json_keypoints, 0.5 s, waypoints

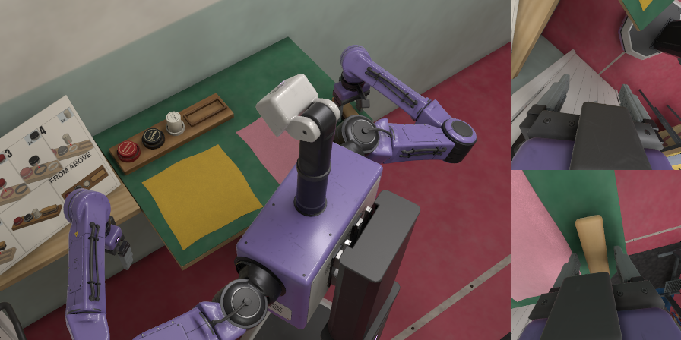R 203 -527 855, 0 0 -100, -51 -86 0, 66. L 428 262 1004, 0 0 -100, -98 -20 0, 94. Base. Camera -259 653 2368, 32 -47 -82, -84 -54 -2
{"right": {"points": [203.4, -527.0, 975.1, 224.8, -489.9, 855.2, 181.2, -563.5, 855.1]}, "left": {"points": [428.2, 262.2, 1124.1, 372.6, 250.8, 1004.0, 484.3, 273.5, 1004.3]}, "base": [0.0, 0.0, 0.000]}

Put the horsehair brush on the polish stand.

{"right": {"points": [203.6, -527.2, 974.3, 215.3, -506.8, 854.3, 191.0, -547.0, 854.3]}, "left": {"points": [428.3, 262.5, 1124.2, 372.7, 251.0, 1004.1, 484.4, 273.6, 1004.3]}}
